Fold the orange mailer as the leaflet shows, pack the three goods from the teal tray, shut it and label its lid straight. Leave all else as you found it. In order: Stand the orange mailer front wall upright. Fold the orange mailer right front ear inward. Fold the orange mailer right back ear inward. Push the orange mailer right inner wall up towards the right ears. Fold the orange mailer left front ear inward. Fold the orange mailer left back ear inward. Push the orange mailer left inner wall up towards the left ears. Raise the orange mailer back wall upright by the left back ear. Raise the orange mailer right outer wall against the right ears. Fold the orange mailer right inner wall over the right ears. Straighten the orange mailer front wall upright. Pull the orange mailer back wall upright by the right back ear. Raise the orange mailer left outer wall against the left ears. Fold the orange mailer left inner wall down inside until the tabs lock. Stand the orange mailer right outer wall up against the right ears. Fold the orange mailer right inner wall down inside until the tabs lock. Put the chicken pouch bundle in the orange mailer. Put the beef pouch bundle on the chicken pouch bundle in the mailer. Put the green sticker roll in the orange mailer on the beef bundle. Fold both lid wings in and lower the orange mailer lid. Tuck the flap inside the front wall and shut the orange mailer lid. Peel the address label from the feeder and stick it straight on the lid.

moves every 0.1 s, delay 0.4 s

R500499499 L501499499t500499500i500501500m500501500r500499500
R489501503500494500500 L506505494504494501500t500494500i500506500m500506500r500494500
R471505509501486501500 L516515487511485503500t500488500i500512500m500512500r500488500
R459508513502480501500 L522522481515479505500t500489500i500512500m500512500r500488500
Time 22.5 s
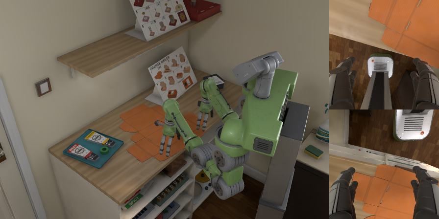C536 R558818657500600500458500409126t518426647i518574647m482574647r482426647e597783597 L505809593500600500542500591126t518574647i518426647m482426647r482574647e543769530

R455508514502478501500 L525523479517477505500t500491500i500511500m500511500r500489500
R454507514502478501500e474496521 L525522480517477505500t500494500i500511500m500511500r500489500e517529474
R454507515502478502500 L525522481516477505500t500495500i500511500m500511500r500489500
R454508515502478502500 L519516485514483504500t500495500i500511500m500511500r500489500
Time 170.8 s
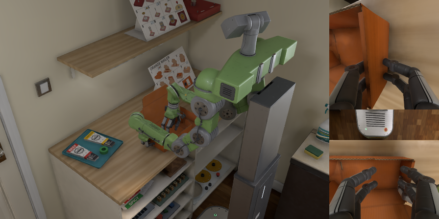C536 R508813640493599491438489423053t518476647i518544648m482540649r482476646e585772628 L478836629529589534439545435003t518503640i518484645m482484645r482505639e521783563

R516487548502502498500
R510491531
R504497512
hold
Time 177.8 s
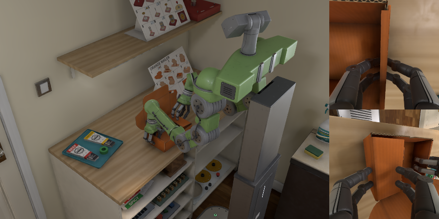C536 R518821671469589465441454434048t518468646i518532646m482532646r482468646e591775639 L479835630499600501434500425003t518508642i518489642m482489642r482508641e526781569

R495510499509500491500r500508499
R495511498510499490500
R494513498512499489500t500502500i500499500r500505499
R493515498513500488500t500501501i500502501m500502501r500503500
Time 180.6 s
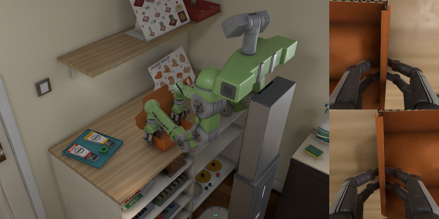C536 R518833675500600500433500426003t519488643i518507641m482507641r482488643e584775636 L479835630499600501434500425003t518508642i518489642m482489642r482508641e526781569

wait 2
R501503501498500502500
R502504501495500504500
R502507502492500507500
R502511502490500509500i500479488m500479488r500525486
R503512502489499510500 L503507498
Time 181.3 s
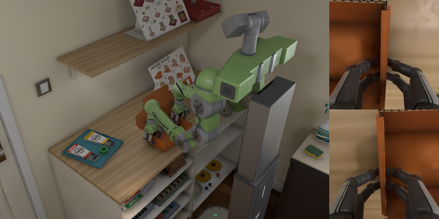C536 R518833675500600500433500426003t519488643i518508641m482508641r482489643e584775636 L479835630499600501434500425003t518508642i518489642m482489642r482508641e526781569

R502513501488499510500i500480489m500480489r500525486 L503504498
R502514501487500510500
R502514500488500510500 L502504499
R501513499490500509500
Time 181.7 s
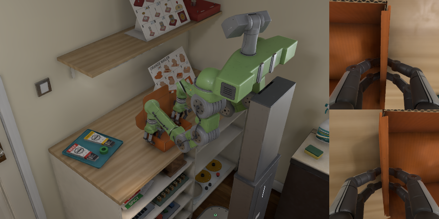C536 R518833676489599489433484427003t519490642i518509641m482509641r482490642e587776638 L479835630499600501434500425003t518508642i518489642m482489642r482508642e526781570

R500514499492500507500r500523489e504516503 Le501500499
R500513498493500505500
hold
Rt500510496i500474486m500474486
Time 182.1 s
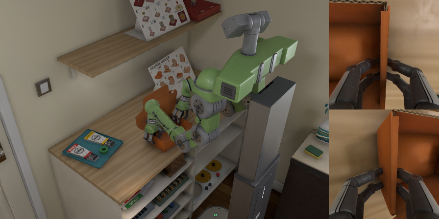C536 R519834676475593473438463431004t519493640i518512642m482513642r482492640e589778640 L479835630499600500434500425003t518508642i518489643m482489642r482508642e526781569

hold
hold
Re500510500 Lt500508500i500498498m500498498r500502499e501500499
Lt500512499i500493499m500493499r500506499
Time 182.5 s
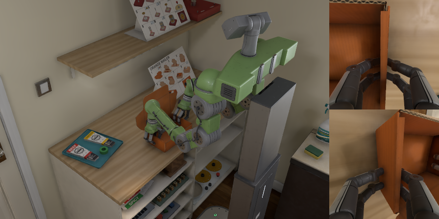C536 R519834676469589467440455434004t519494640i518513643m482514643r482492640e590781641 L479835630499600500434500425003t518508642i518489643m482489642r482508642e526781569

Lt500511498i500491501m500491501r500506499
Lt500510500i500488502m500489502r500506498
Lt500503502i500487503m500487503r500509501
Lt500501504i500485503m500485503r500512504
Lt500501504i500485502m500485502r500506503
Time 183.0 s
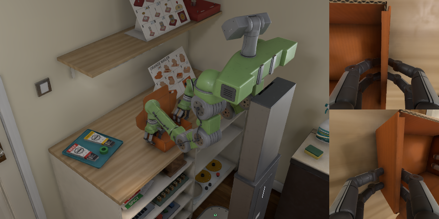C536 R519834676469589467440455434004t519494640i518514643m482514643r482492640e590783641 L480836629500600500434500425015t518517641i518486641m482486641r482512641e526781569

Li500485502m500485502r500502503
Lt500502502i500485501m500485501r500501503
Li500488500m500487500
Li500492500m500492500
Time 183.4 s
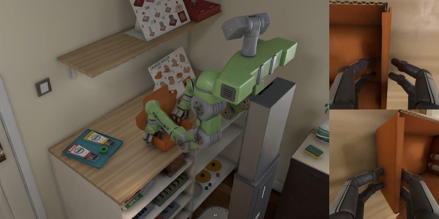C536 R519834676469589467440455434004t519494640i518514643m482514643r482492640e590783641 L480836629500600500434500425036t518522644i518470645m482470645r482523643e526781569

hold
hold
hold
L498501500
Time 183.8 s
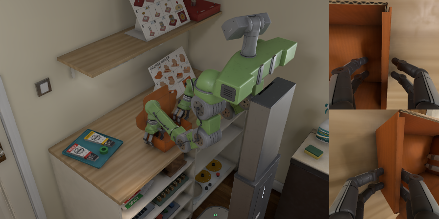C536 R519834676469589467440455434004t519494640i518514643m482514643r482492640e590783641 L480836629500600500434500425054t518524646i518455647m482455646r482525646e526781569

L497502500
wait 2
L498474501
L499450501501501499500
L504450502502502498500
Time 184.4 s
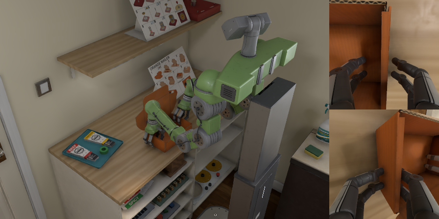C536 R519834676469589467440455434004t519494640i518514643m482514643r482492640e590783641 L480836629500600500434500425058t518525646i518451647m482451646r482525647e526781569

L513467503502502497500
L532481508502502496500
L550489514502502496500
L555496519502502497500
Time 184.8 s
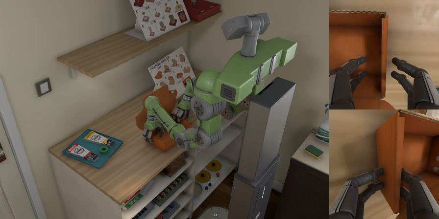C536 R519834676469589467440455434004t519494640i518514643m482514643r482492640e590783641 L479826630500600501433500426058t518525646i518451647m482451646r482525647e526778570

L552500523502502498500
L548504526502502497500
L545506530
L541509534501501498500
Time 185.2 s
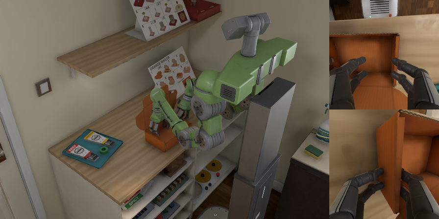C536 R519834676469589467440455434004t519494640i518514643m482514643r482492640e590783641 L495815634504600505431506428058t518525646i518451647m482451646r482525647e531776569

L536510534
L521507523
L507503509
hold
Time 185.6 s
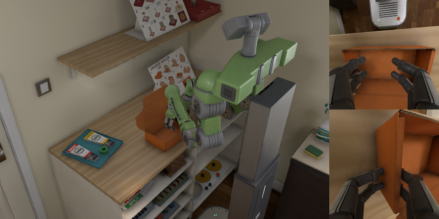C536 R519834676469589467440455434004t519494640i518514643m482514643r482492640e590783641 L515817646506600506429509430058t518524646i518451647m482451646r482525647e535778574

hold
hold
hold
L497504501500501500500
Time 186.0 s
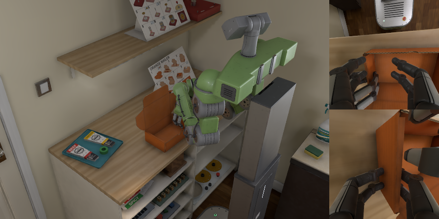C536 R519834676469589467440455434004t519494640i518514643m482515643r482493640e590783641 L524819654507600506429509430058t518524646i518451647m482451646r482525647e536778578

L495508502500503500500
L495510500
L496510498
L496510496i500501500
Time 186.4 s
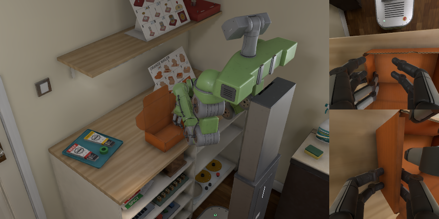C536 R519834676469589467440455434004t519494640i518514643m482514643r482493640e590783641 L523819654507600507429510430058t518524646i518451647m482451646r482525647e536779578

R498513496 L495513495i500504501
L495515495i500507502m500502501
R498514496 L495518495i500510502m500505501
R498515496 L495520495i500510502m500508502
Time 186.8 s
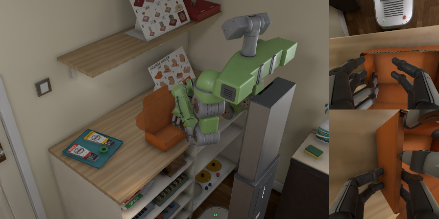C536 R519834676469589467440455434004t519494640i518514643m482514643r482493640e590783641 L522821654508599508427511432060t518524646i518448646m482450646r482525647e536779577

R498515495 L495522495m500510502
R497515495t500508497r500520491 L496521495i500512502
hold
L497520496i500511501m500508501
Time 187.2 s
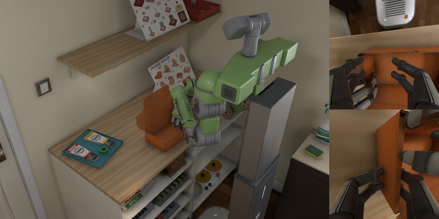C536 R519835676469589468440455434003t519495639i518514643m482515644r482493639e590783641 L521822653510599511428514433063t518524646i518445646m482447646r482525647e535781575

Li500514501m500512501
R498514496 Li500515501m500513501
Re501507498 L497518496m500512502e503500502
L498514497e503499503
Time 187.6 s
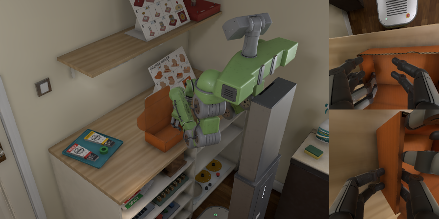C536 R519835676469589468440455434003t519495639i518514643m482515644r482494638e590783641 L521823653511599513428516433064t518524646i518445646m482446646r482525647e535781574

L499510498i500514501m500511502
R498512496 L501505500
R499510496 L501500501i500505501m500504501
R499508497 L500493500i500496501m500506502
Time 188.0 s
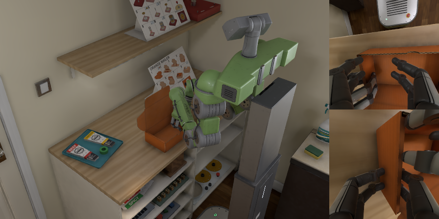C536 R519835676469589467440455434003t519496638i518515643m482515644r482494638e590785641 L521823653511599512428516433063t518524646i518445645m482447645r482525647e535781574

R500506497 L494486496m500506502
R500505497 L481480485i500497500m500502501
R500504497501500498500 L468480475m500498499
R500501497505500494500 L461481470499499500500
